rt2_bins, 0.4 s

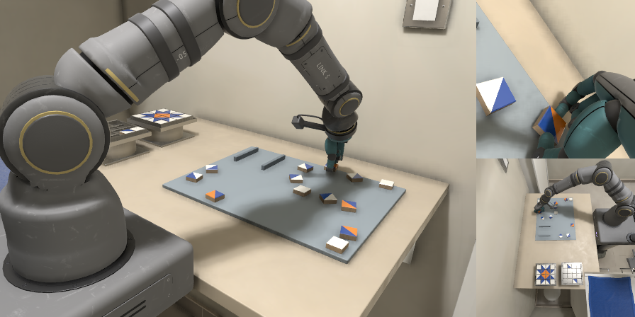R 630 -85 18, 0 0 -100, 97 23 0, 12, tips 15 21 91, 14 55 92, 5 36 54. Base. Camera -129 -400 346, 74 57 -36, 62 -78 3

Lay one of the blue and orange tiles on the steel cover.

0 100 182 153 128 128 121 255 128 128 128 128 128 128 128 129 127 128 128 128
